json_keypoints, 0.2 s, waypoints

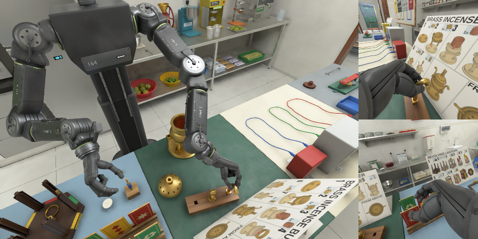R 573 -128 231, 49 59 -64, 77 -64 0, 31, tips 13 18 104, 20 61 105, 5 61 105, -8 34 56, -18 32 50. L 718 209 116, 65 -16 -74, -23 -97 0, 7, tips 12 -32 104, 18 -51 106, 3 -52 106, -8 -34 55, -18 -33 50. Base. Camera 873 -68 705, -64 33 -69, 49 87 -4
{"right": {"points": [514.0, -198.6, 307.9, 553.8, -111.7, 231.1, 592.7, -144.1, 231.2], "thumb": [12.8, 17.7, 104.2], "index": [20.0, 60.6, 105.3], "middle": [5.0, 61.4, 105.0], "ring": [-8.4, 33.6, 55.8], "little": [-18.0, 32.4, 50.0]}, "left": {"points": [639.7, 227.9, 205.0, 715.0, 196.0, 116.2, 721.2, 221.9, 116.2], "thumb": [12.4, -32.4, 103.9], "index": [17.6, -51.4, 105.9], "middle": [3.1, -51.9, 106.5], "ring": [-8.5, -34.3, 55.3], "little": [-18.2, -32.7, 50.2]}, "base": [0.0, 0.0, 0.000]}

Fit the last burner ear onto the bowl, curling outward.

{"right": {"points": [514.0, -198.8, 307.9, 553.8, -111.9, 231.0, 592.7, -144.4, 231.2], "thumb": [12.9, 17.7, 104.2], "index": [20.4, 60.9, 105.3], "middle": [5.3, 61.6, 105.4], "ring": [-8.4, 33.6, 54.9], "little": [-17.8, 32.3, 49.9]}, "left": {"points": [639.8, 227.8, 222.9, 715.8, 198.9, 134.2, 720.5, 218.4, 134.1], "thumb": [13.8, -47.6, 97.8], "index": [17.3, -45.5, 104.2], "middle": [3.5, -44.9, 103.8], "ring": [-8.5, -34.3, 55.2], "little": [-17.5, -32.6, 50.0]}, "base": [0.0, -0.1, 0.000]}
